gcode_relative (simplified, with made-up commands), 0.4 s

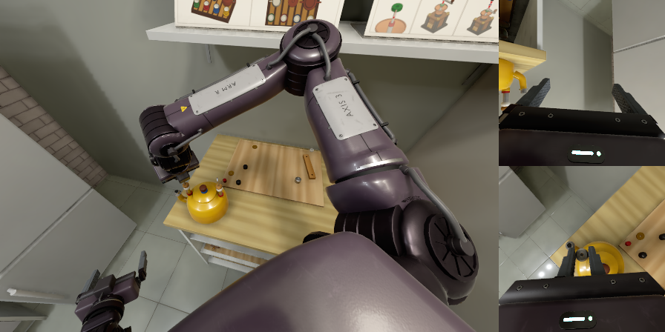R 543 -59 209, 50 1 -87, 1 -100 0, 22. L 427 203 85, 88 -9 -47, 16 98 9, 110. Base. Head -35 48. Camera 119 -45 648, 55 -38 -74, -57 -82 0

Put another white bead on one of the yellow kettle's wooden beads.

T1 G91 G1 X0.2 Y-0.3 Z-25.7 A0.0 B0.0 C0.0 S0.0
